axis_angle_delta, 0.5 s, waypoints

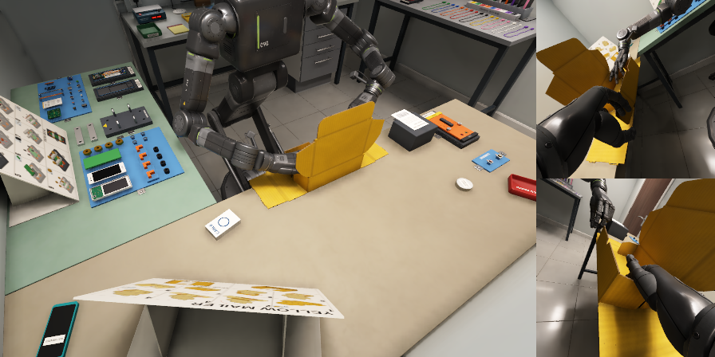R 427 -162 801, 5 40 -91, 48 79 37, 0, tips 54 105 74, 25 81 124, -4 128 123, -18 145 97, -39 124 84. L 385 136 844, 8 -33 -94, -22 91 -34, 31, tips 15 -23 124, 24 -70 125, 6 -69 125, -10 -40 66, -21 -39 60. Base. Camera 948 -649 1524, -56 40 -73, 58 81 -1

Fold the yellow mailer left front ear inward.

right position: -0.3 0.1 -1.2; rotation: 0.09 0.98 0.20 0.8; thumb: 0.2 -0.1 0.0; index: 0.0 -0.1 0.0; middle: 0.0 0.1 0.0; ring: 0.0 0.0 0.0; little: -0.1 0.0 0.1
left position: 5.5 -4.3 -0.1; rotation: 0.01 0.02 -1.00 10.8; gripper: 3.1; thumb: -0.1 0.0 0.0; index: -0.1 0.0 0.0; middle: 0.0 0.0 0.0; ring: 0.0 0.0 -0.1; little: 0.0 0.0 0.0
base: 0.0 0.0 0.0
